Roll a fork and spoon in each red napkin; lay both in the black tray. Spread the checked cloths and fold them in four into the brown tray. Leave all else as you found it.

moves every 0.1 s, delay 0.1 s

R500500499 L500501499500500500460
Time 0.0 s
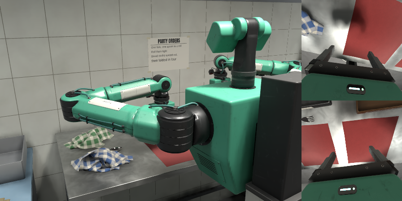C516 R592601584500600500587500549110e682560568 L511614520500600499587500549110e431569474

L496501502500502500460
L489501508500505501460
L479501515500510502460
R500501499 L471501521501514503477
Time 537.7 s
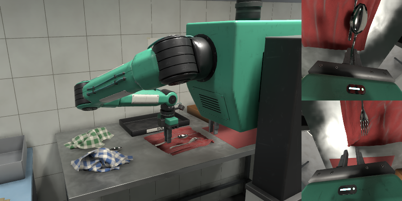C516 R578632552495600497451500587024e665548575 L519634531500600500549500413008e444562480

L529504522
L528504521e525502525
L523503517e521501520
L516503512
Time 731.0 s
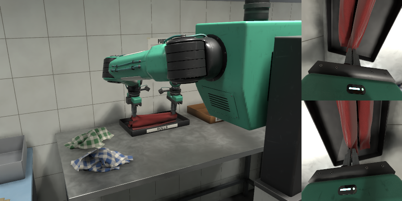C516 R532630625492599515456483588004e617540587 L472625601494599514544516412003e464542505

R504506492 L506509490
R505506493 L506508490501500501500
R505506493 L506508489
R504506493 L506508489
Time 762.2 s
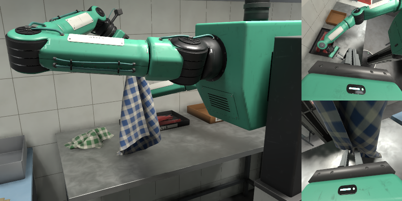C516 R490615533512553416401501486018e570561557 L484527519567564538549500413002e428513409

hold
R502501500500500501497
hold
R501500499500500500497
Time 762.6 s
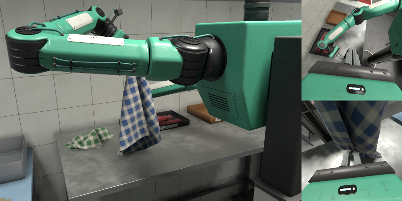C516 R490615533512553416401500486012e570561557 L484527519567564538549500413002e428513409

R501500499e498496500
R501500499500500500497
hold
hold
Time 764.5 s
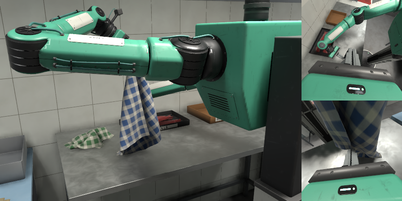C516 R490615533512553416401501486002e570560557 L484527519567564538549500413002e428513409

R523490508500506500500 L505502500
R528490509500508500500 L505503500
R531491510501509500500e547497531 L504503499500501500500
R530491510501509500500 L504503498
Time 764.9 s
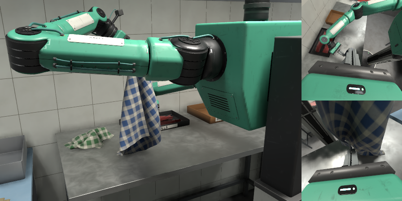C516 R498611536505554416400501495002e585561569 L485528519567564538549500413002e428514409

R529490510500509499500 L504504498
R528491509500508499500 L503504499
R527490509501508499500e539494516 L504503499500501500500
R527489509501509500500e540492515 L504503499
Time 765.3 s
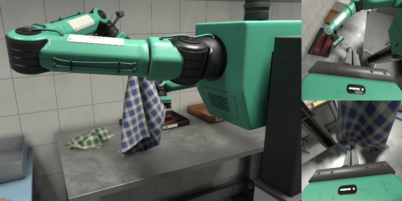C516 R511607540494555417400502508002e605559578 L486529518568564537548500412002e428514409

R527488509500509500500e540493512 L504504499
R527488508500508499500e538491510 L504504499
R526488508501508499500 L504503499
R525487508501509500500 L503503499500501500500
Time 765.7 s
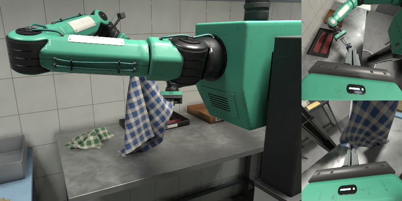C516 R521603543484556419402502520002e622556584 L487531518568564537547500412002e428514409

R525486508501509500500 L503503499
R525486507500508499500 L504503499
R524485506500508499500 L504503498
R523484506501509500500e535486501 L503504498500501500500
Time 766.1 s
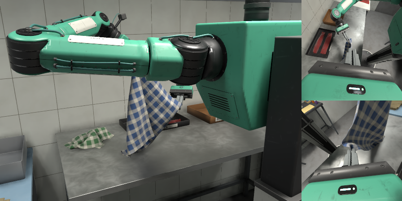C516 R533596547473557423406503534002e639552585 L489532518568564536546500411002e428515410

R523483506501509500500 L503504498
R522483505501508499500 L504504499
R522482505501508499500 L504503499
R521482505501509499500 L503503499
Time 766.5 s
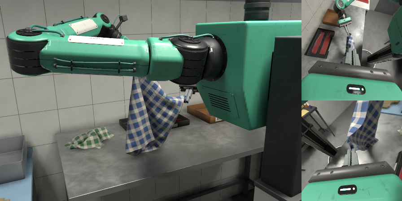C516 R542588550464559428411503546002e654547585 L490533518569563535546500411002e428515410

R520482504501509500500 L503504498500501500500
R519481503501508500500 L503504498
R519479503500508500500e528484493 L503503499
R518479503500509499500 L503503499
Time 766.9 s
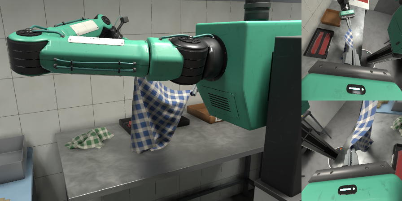C516 R551580552455560434419502558002e668541582 L491535518569563534545500411002e428515410

R517480503501509499500 L503504498500501501500
R516479502501508500500 L503504498
R515478501501508500500 L504503499
R515477501501509499500 L503503499
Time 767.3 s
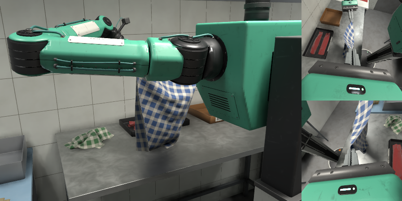C516 R558570553447561441427502568002e679535578 L492536517569564534544500410002e428515410

R514477501501509499500 L503503498
R513477500501508500500 L503503498500501500500
R512476499501508500500 L503503498
R512476499501509499500e518486489 L503504499
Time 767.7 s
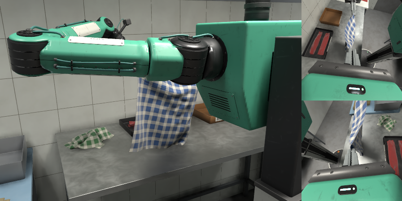C516 R563561554441562449435502576002e689530573 L493537517569564534544500410002e427516411

R511476499501509499500e516485490 L503504499
R509476498501509500500 L503504498500501500500
R508476498500508500500 L503503498
R508476498500508500500 L503503499
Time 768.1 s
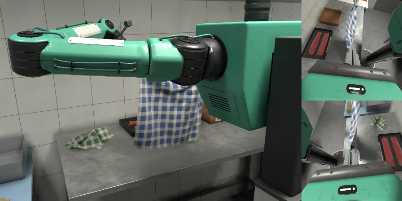C516 R569549554435564459448501585002e696524568 L494539517570564533543500410002e427516411

R507480498501507499500 L503503499
R506485498501505500500
R503493498 L501501499
R501499499500501500500 L501501499
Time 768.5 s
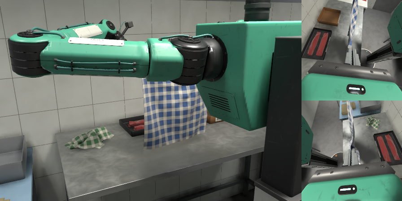C516 R571540553431564466456500590002e700522565 L495540517570564532542500409002e427516411

hold
hold
hold
hold
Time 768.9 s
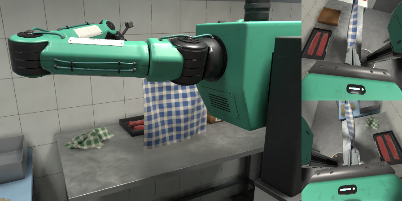C516 R571539553431564467457501590002e700522565 L495540517570564532542500409002e427516411

hold
hold
hold
hold
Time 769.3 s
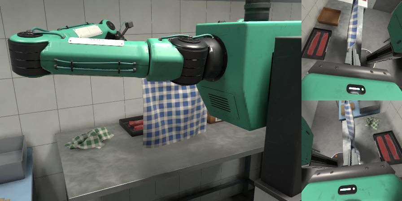C516 R572539553431564467457501590002e700522565 L495540517570564532542500409002e427516411

hold
hold
hold
hold
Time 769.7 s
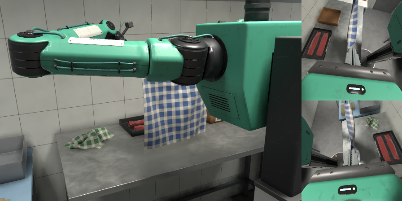C516 R572539553431564467457501590002e700522565 L495540517570564532542500409002e427516411

hold
hold
hold
hold
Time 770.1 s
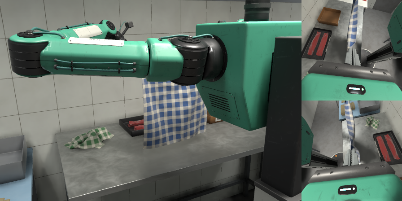C516 R572539553431564467457501590002e700522565 L495540517570564532542500409002e427516411

hold
hold
B499500500
B490500500
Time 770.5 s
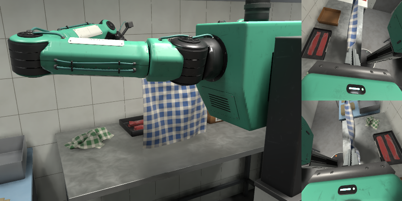C516 R572539553431564467457501590002e700522565 L495540517570564532542500409002e427516411

B475500500
R502499495 B461500500
L504498493501500500500 B456500500
B460500500
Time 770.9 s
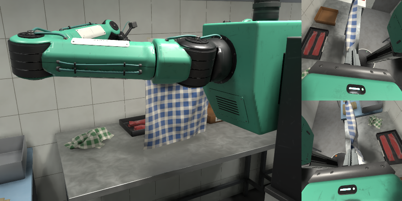C516 R577539542431564467457501590002e705522557 L501540506570564532542500409002e432516403

B472500500
hold
hold
L498502503
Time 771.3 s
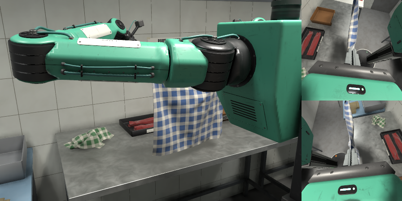C516 R582539533431564467457500590002e711522546 L506539497570564533542500409002e438516392

hold
hold
hold
hold
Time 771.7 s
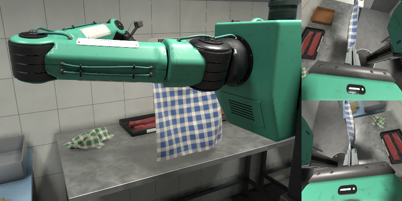C516 R582539534431564467457501590002e710522547 L505540498570564532542500409002e438516393

hold
hold
hold
hold
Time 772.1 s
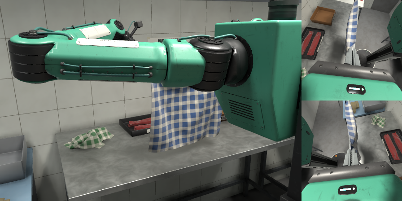C516 R582539535431564467457501590002e710522547 L505540498570564532542500409002e438516393

hold
hold
hold
hold
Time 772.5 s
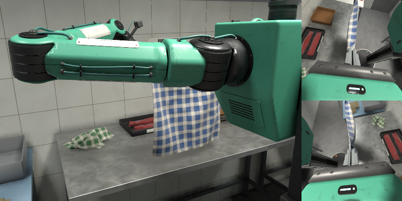C516 R582539534431564467457501590002e710522546 L505540498570564532542500409002e438516393

hold
hold
hold
hold
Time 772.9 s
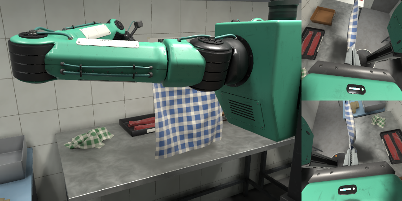C516 R582539534431564467457501590002e710522546 L505540498570564532542500409002e438516393

hold
hold
hold
hold
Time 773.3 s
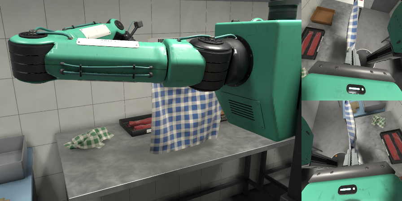C516 R582539534431564467457501590002e710522547 L505540498570564532542500409002e438516393

hold
hold
hold
hold
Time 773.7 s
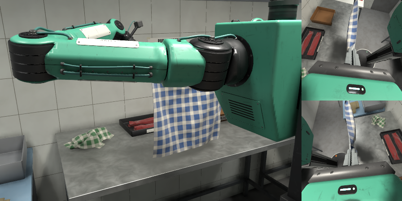C516 R582539534431564467457501590002e710522547 L505540498570564532542500409002e438516393

hold
hold
hold
hold
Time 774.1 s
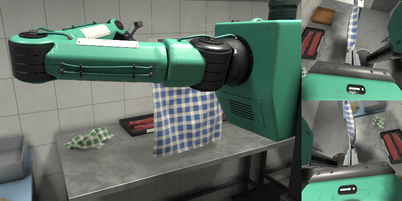C516 R582539534431564467457501590002e710522547 L505540498570564532542500409002e438516393

hold
hold
hold
hold
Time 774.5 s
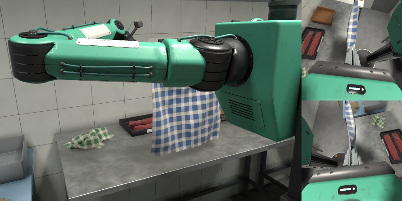C516 R582539534431564467457501590002e710522546 L505540498570564532542500409002e438516393

hold
hold
hold
hold
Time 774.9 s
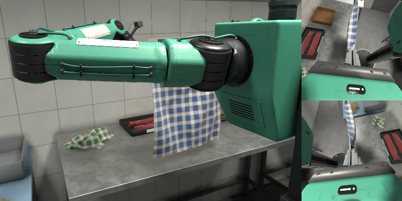C516 R582539534431564467457501590002e710522546 L505540498570564532542500409002e438516393

hold
hold
hold
hold
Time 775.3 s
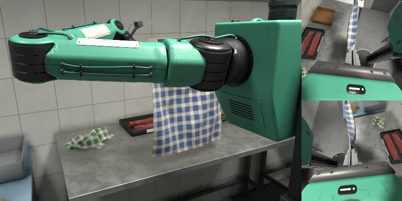C516 R582539534431564467457501590002e710522546 L505540498570564532542500409002e438516393

hold
hold
hold
hold
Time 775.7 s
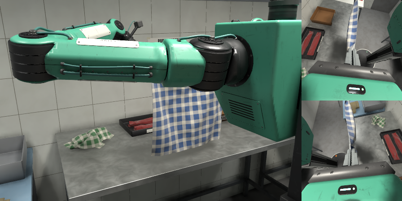C516 R582539534431564467457501590002e710522546 L505540498570564532542500409002e438516393

hold
hold
hold
hold
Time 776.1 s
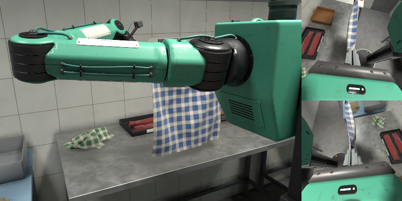C516 R582539534431564467457501590002e710522546 L505540498570564532542500409002e438516393

hold
hold
hold
hold
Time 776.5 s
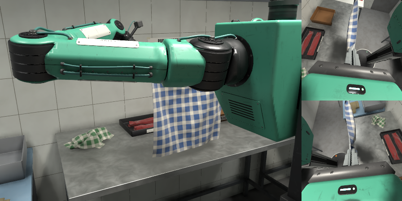C516 R582539534431564467457501590002e710522546 L505540498570564532542500409002e438516393

hold
hold
hold
hold
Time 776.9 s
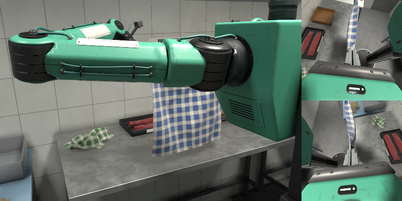C516 R582539534431564467457501590002e710522546 L505540498570564532542500409002e438516393

hold
R504503493498500499500 L503503493498500499500
R507505486495500497500 L505505485495500498500
R511507478492500496500 L508508476491500496500
R514509472489500495500 L510510470489500495500
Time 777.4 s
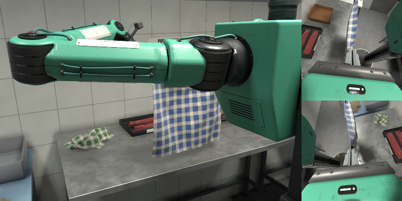C516 R584541531433564464457506590002e711522546 L506541494571564529542494410002e438517391

R515510471488501494500 L510510469488500495500
R515511471488500494500 L510511470487501495500
R514513474489500494500 L509513473488501495500
R511515478490500494500 L508516477489501495500
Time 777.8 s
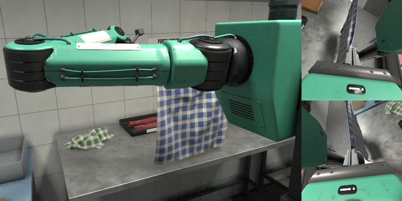C516 R589545518437562453459526588002e715523542 L510546481576562517541474412002e439520384

R508520484495499494500 L505521483492501500500
R506526490500498494500 L503526488495502504500
R504530494502497494500 L502530494497502506500
R502532498503497494500e492502508 L501532498497502507500e498500510
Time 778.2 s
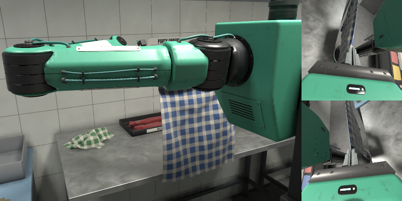C516 R592555512444565448461534585002e716525542 L512555475576564509539466415002e440522382

R501532501504498494500e490501509 L499532501497503507500e496498515
R499531503504498494500 L498531503497503507500e495499515
R497529507504498494500 L497529507498502506500e495501517
R495527511504498495500 L495527511499501506500e496501520
